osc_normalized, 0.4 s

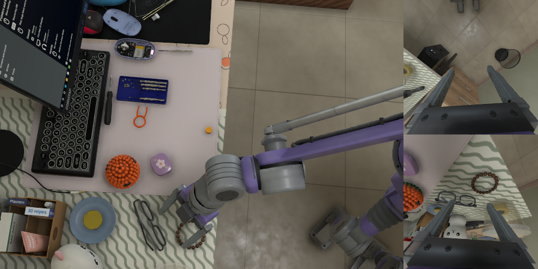R 443 -493 64, 52 -9 -85, 17 99 0, 80. L 489 -11 227, 0 0 -100, 0 100 0, 80. Camera 452 -414 1054, -20 -18 -96, -69 73 1

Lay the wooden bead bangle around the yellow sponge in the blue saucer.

[-0.078, 0.182, -0.087, 0.000, 0.000, 0.000, -0.99, 0.000, 0.000, 0.000, 0.000, 0.000, 0.000, -1.00]
